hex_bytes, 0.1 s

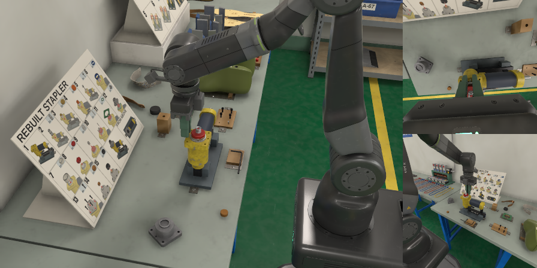R -35 709 905, 0 100 0, 21 0 98, 11. Base. Camera 1673, 0 62 78, 100 -1 0

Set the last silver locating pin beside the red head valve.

7FB81376A80080D82BE77800800800
